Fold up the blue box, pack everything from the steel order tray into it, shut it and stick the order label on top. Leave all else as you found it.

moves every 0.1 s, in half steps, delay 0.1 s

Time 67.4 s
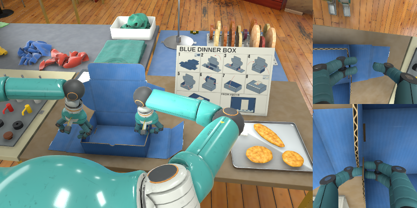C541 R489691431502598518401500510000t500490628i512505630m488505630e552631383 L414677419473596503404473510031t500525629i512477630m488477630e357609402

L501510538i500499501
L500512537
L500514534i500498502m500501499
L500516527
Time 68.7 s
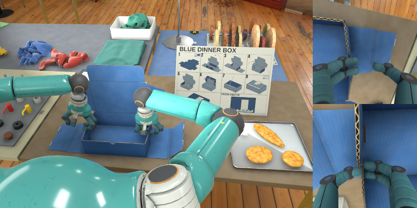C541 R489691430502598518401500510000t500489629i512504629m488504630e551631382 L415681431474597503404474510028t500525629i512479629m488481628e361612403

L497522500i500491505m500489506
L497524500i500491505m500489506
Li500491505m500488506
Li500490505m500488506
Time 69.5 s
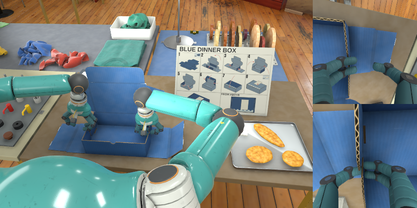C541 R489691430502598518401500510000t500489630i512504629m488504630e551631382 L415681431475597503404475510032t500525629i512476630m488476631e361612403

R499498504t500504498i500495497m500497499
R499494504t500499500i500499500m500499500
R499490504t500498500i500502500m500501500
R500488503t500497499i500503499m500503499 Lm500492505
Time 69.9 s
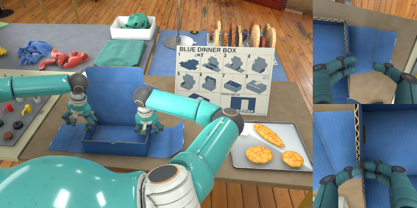C541 R489691430502598517401500510000t500488630i512504630m488505631e551631383 L415680431475597503404475510033t500525629i512475631m488474631e361612403

R500476503t500497499i500504499m500504499 L496526499i500493504
R500458503t500492500i500511501m500512500 Lm500493505
R503448503t500485500i500518501m500519500
R504448501t500481503i500525504m500524503 Lm500494504
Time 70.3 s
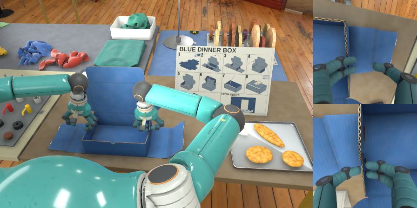C541 R489683431502598517401500510014t500482630i512512630m488513630e552628383 L416680431475597503404475510034t500525629i512475631m488474631e361612403

R517458493496500507500t500482510i500526513m500525512e523472488 Li500494503
R534470485491498516500t500486511 Li500495503m500494504
R549482477489498525500 Lm500494504
R558488473488498529500t500496503 Lm500494504
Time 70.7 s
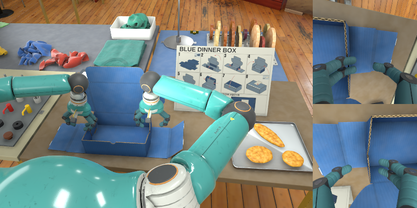C541 R494675428494599514401492510063t500460640i512540642m488540641e557623380 L416680431476597503404475510033t500525629i512475631m488475631e361612403

R562492469487498531500 L494524498i500495503m500494504
R562494469487498531500 Li500496503
R545498478489498522500
R519500493 L494526498
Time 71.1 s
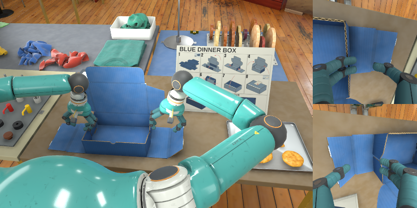C541 R507672420472596505405471510066t500458642i512541643m488541642e572622364 L416680431475597503404475510033t500525629i512475631m488476631e361612403

Li500496502m500494503
hold
Lm500494503
R514502496499500507500 L496524499
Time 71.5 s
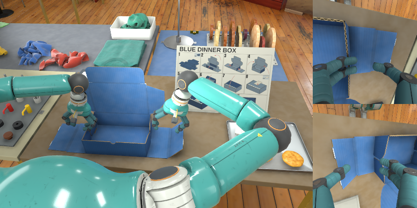C541 R508672420470595503405470510066t500458641i512541643m488541642e574622362 L415681431475597503404475510032t500525629i512476630m488476631e361612403

R543502481502500523500
R559516475503500530500 L496524499
R551544478503500524500
R520562486501500517500 Li500494504
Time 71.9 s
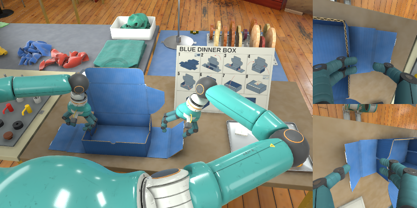C541 R517675415456589505411455509066t500458641i512541643m488541642e580621351 L415681431475597503404475510031t500525629i512477630m488476631e361612403

R475562492501500514500e499528492 L494526498
R443548495501500514500
R435530496501500511500 Li500493504
R446514495501500508500
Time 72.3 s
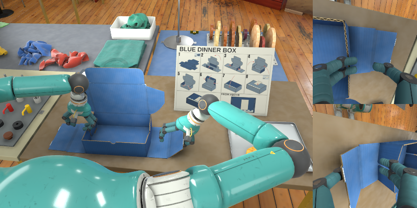C541 R510686413446584505417446509066t500458641i512541643m488541642e581627347 L415681432475597503404475510031t500525629i512477630m488476631e361612403

R472498499500500506500
R487488502 Li500493505
R490482502t500502500 Li500492505
R489476504t500503500
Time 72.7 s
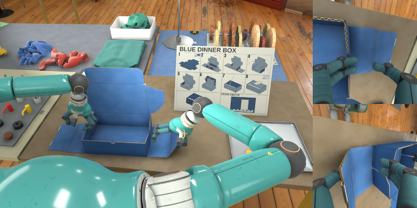C541 R504685412443582506418443508069t500455641i512541643m488541642e580630349 L415681431475597503404475510031t500525629i512477630m488476631e361612403

R488472505500500503500t500504500
R486466504501500508500t500505500
R483460504501500517500 Li500491506
R478460504500500521500t500506500 Li500490506
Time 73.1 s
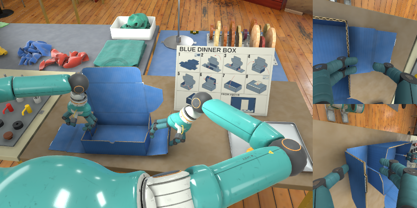C541 R502678413440580506421440508069t500455641i512541643m488541642e580628349 L415681431475597503404475510031t500525629i512478630m488476631e361612403

R472458505500500521500
R464460505501500517500t500507500 Lm500494502
R455464506 Li500491505
R454470507e489496528 Li500492504
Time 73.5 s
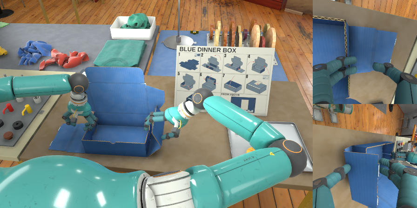C541 R496670413430572507429430508065t500459642i512541643m488541642e580628349 L415681432475597503404475509032t500525629i512475632m488476630e361612403

R459482507e489496525 Lm500494503
R492484503t500502500
R545474497t500501500 L495526496i500493503
R589478492t500499500
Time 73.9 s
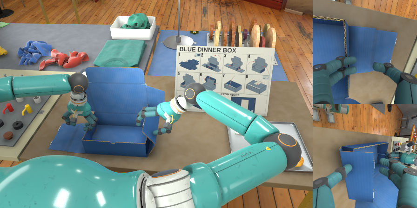C541 R491664414430571507429430508063t500461642i512541643m488541642e578627353 L415681432475597503404475509033t500525629i512475632m488475630e361612403

R606492491 Li500494503m500495504
R607512493500500497500t500497500e522470447
R603528494500500494500e517476453 Li500494503
R595546495500500494500t500498500e509490468
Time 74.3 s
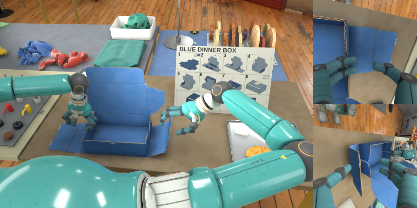C541 R514664411431572507428431508064t500460642i512541643m488541642e584620341 L416681432475597503404475509032t500525629i512475631m488477630e361612403

R583568496498500496500e505506476 Li500495503
R555582498498500496500
R514580502
R489560504 Li500496502
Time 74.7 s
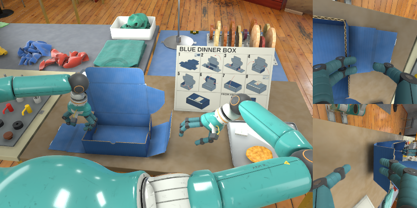C541 R529678410433574507426433508066t500458642i512541643m488541642e585622335 L416681432475597503404475509032t500525629i512475631m488477630e361612403

R490530502
R496508502 Lm500493504
hold
Li500496503
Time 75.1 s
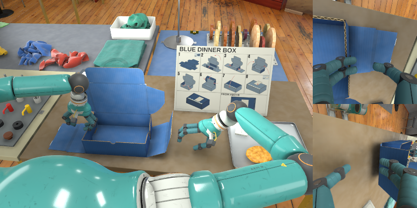C541 R528684410434574507426433508066t500458642i512541643m488541642e585626336 L415681432475597503404475509032t500525629i512475631m488477630e361612403

hold
Li500497503m500492504
R500500503
hold
R500500503
hold
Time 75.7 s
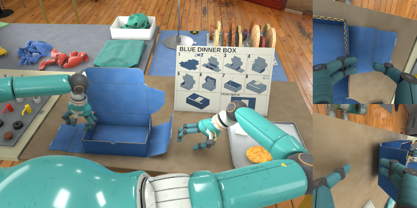C541 R528684410434575507426433508066t500458642i512541643m488541642e585626336 L415681432475597503404475509031t500525629i512477631m488477630e361612403

Lm500491505
hold
R485504502499500502500 Li500495503
R466504505499500504500
R454488507501500511500
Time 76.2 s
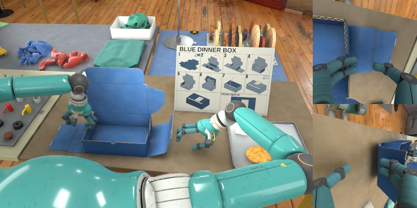C541 R525684410433574506427433508066t500458642i512541643m488541642e585627336 L415681432475597503404475509031t500525629i512477631m488477630e361612403

R448472508503500518500 Lm500490505
R437468509501500520500e495512512
R428470509501500514500e493510520
R423476510500500503500e489508531 Li500494503
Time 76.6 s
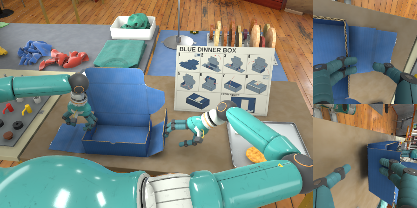C541 R513678412425565507435424507065t500458642i512541643m488541642e583630339 L416681432475597503404475509031t500525629i512477631m488476631e361612403

R421486508499500492500e486502541 L494524498
R428494509499500483500e481492552 L494520498
R434498509497500476500i500501499e476492558 L494518498
R442504508495500469500 L494514498
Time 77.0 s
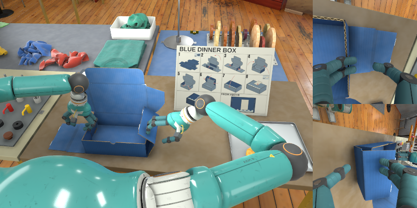C541 R496676413430571507429430507065t500458642i512540643m488541642e580630347 L415680432475597503404475510033t500525629i512476631m488474632e361612403

R449508506496500465500 L495510496i500496502m500494503
R459508504497500463500 L497506497m500496502
R468506504496500465500 L497504497m500498501
R483504504497500476500i500500501 L498504499i500499501m500499500
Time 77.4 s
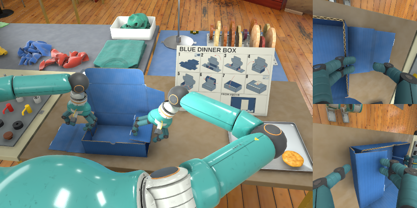C541 R486677414450587505414450509066t500458642i512541642m488541642e573628362 L415680431474596503404474510036t500525629i512473632m488471634e361612403

R496504502 L498504499m500501499
L500506497i500501500m500502499
Lm500502499
Ri500499500m500500501 Li500501499m500502499
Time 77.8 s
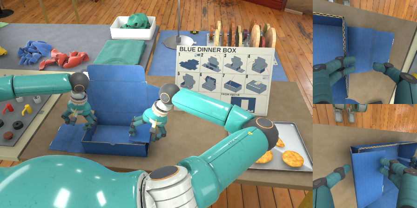C541 R485677415457590504410457509066t500458642i512542643m488541642e569627367 L415679431473596503404473510035t500525629i512474632m488473632e361611403

Lm500502499
R498504499 Li500501499m500502499
R500504497
hold
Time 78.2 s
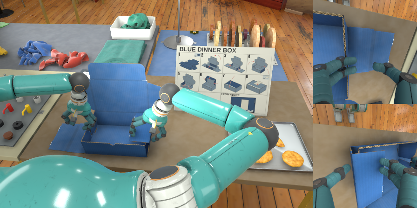C541 R485677415457590504411456510066t500458642i512541643m488541643e569627367 L415679431473596503404473510032t500525630i512476630m488476630e361611403

hold
Li500499501
Lm500499501
R494506500498500496500t500503496i500493491m500493491
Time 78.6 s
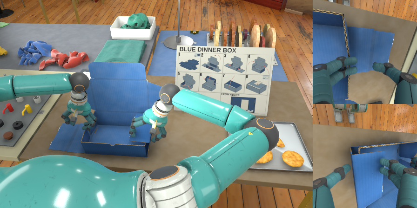C541 R485677414457590504411456510066t500458642i512541643m488541643e569627367 L415679431473596503404473510031t500525630i512477630m488477630e361611403

R485516502498500485500t500510490i500488488m500488488 Lm500499502
R480526501498500475500t500511489i500489490m500489490 Li500498502m500498502
R483530501500500473500t500504499i500490495m500489495
R490530502503500476500t500497506i500501501m500501501 Li500497502
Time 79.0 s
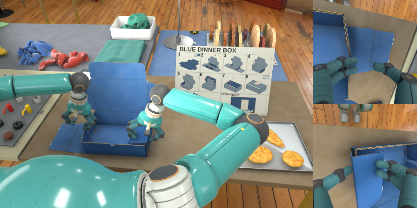C541 R483681414468595503406468510047t500466633i512530632m488530632e565627372 L415679431473596503404473510031t500525629i512477630m488477630e361611403

R496532502506500481500t500497506i500502501m500502501
R500532503508500488500t500502502i500499499m500498498 Lm500497502
R505530504511500491500t500506494i500495498
R505526504514500493500t500505493 Li500496502
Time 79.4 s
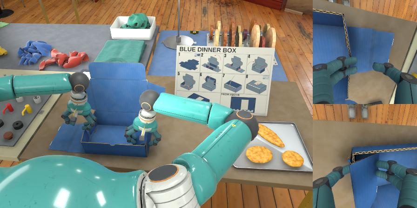C541 R482688415481598508402480509047t500465638i512530631m488528631e560629377 L415679431473596503404473510031t500525629i512477630m488477631e361611403

R505522504515500495500i500496499m500498499 Lm500497501
R506518505518502494500t500502497i500497499m500498499 Lm500496501
R509514505520502496500t500502497i500497499
R509512505518500497500t500502498m500498500 Li500496502
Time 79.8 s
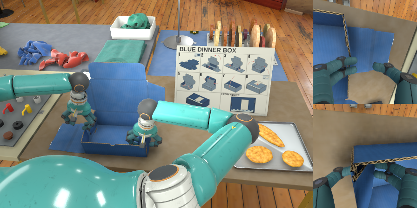C541 R483692416485597520402483507040t500469631i512527630m488525630e560631376 L415679431473596503404473510032t500525629i512477630m488476631e361611403

R509512505517500499500t500504498i500494500m500496500
R509508505514500499500m500496500 Lm500498501
Rt500504498i500493499m500496499
R504504501501500498500t500504498i500492498m500496499 Lm500499501
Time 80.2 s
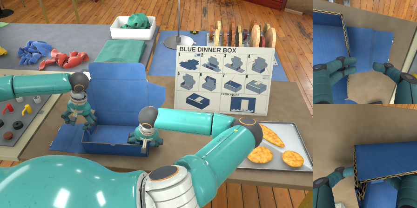C541 R485693417485594531402483505034t500473629i512525630m488522630e562632373 L415679431473596503404473510032t500525629i512476630m488475631e361611403

Rt500504499i500492498m500496499
Rt500504499i500492498m500495499
R500500500500500500500t500505499i500491498m500495499 L500500500500500500500
Rt500506498m500494498 Li500496503m500499501
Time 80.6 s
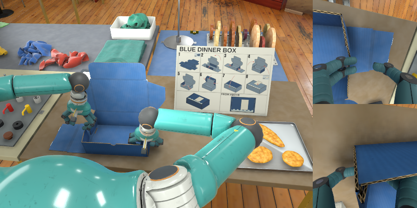C541 R485693417486594531402484505030t500474628i512523630m488520630e562633373 L415679431473596503404473510032t500525629i512476630m488475631e361611403

Rt500507498i500491497m500494498 Li500497502
Rt500508498i500490497m500493498 Li500498501m500501499
Rt500509497i500490496 L500504500i500499501
Rt500510497i500490496m500493498
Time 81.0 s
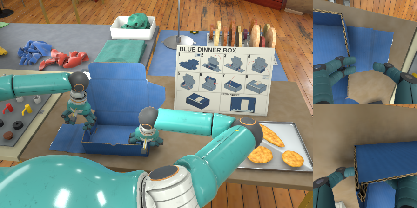C541 R485693417486594532401484505027t500475629i512521631m488518630e562632373 L415679432474596503404473510034t500525629i512474632m488475631e361611403

R500500503t500511496i500490496m500492497 Li500500501
R500500503502498501500t500511496i500489496 Li500499500
Rt500511495i500489495m500491496 Li500499500
Rt500510497i500490496m500491497 Li500499500
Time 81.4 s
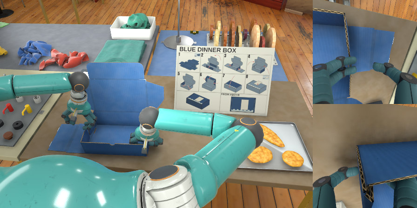C541 R485693418486594532401483505019t500480628i512516630m488515629e563632373 L415679432473596503404473510033t500525629i512475631m488475631e361611403

Rt500510497i500490496 Li500500499
Ri500490496m500491496 Li500501500
Rt500508497i500492496m500493496
Rt500504499i500495498m500495498
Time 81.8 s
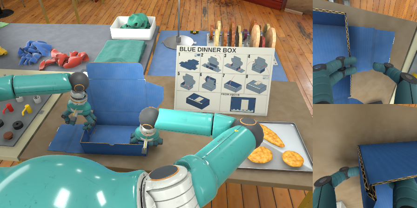C541 R485693418486594532401483504015t500481628i512514631m488513630e563632373 L415679432473596503404473510032t500525629i512476631m488476630e361611403

R500498500t500503499i500496498m500497498
Rt500501500i500497499m500498499
Rt500501500i500498499 Li500499500m500500501
Rt500501500m500499499
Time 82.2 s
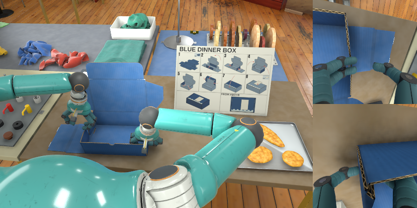C541 R485693418486594532402483504017t500480629i512515631m488513630e563632373 L415679432473596503404473510032t500525629i512476631m488476630e361611403

Rt500501500
hold
R504502501505500497500t500505498i500495497m500496498
R507504504512502495500t500509495i500491495m500492496
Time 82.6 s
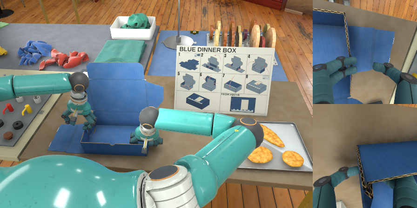C541 R485693418486593533401483504018t500480630i512515631m488514631e563632373 L415679432473596503404473510032t500525629i512476631m488477631e361611403

R509502502511502496500t500512493i500489493m500490494
Rt500511494i500490495
R503500500t500511495i500490496m500490495
Rt500510496 Lm500499500
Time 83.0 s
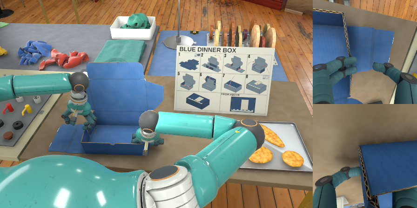C541 R487693418488592538401486504010t500484627i512511629m488511629e563633372 L415679432473596503404473510032t500525629i512476631m488477631e361611403

Rt500510496i500491496m500490496 Lm500498500
R500500500t500510496i500491496m500490495 Li500501500
hold
Rt500510496i500491496m500490495
